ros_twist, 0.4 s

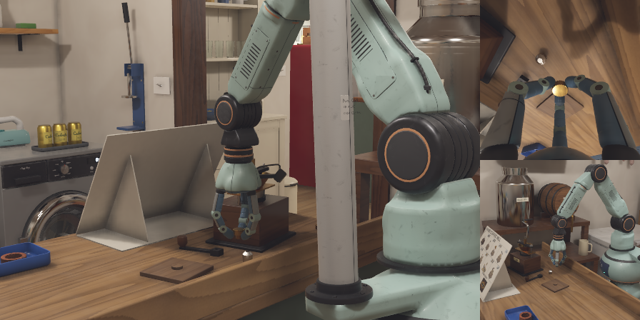R 426 105 80, 0 0 -100, -71 71 0, 19, tips 0 -17 146, 15 9 146, -16 9 146. Base. Camera -766 710 457, 88 -45 -17, -46 -89 -1

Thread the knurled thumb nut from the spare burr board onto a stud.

twist: {linear: {x: 0.124, y: -0.063, z: 0.152}, angular: {x: 0.00, y: 0.01, z: 0.52}}
gripper: {position: 0.005}
thumb: {thumb_x: 0.000, thumb_y: 0.000, thumb_z: 0.000}
index: {index_x: 0.000, index_y: 0.000, index_z: 0.000}
middle: {middle_x: 0.000, middle_y: 0.000, middle_z: 0.000}
cmd_vel: {linear: {x: 0.000, y: 0.000}, angular: {z: 0.000}}
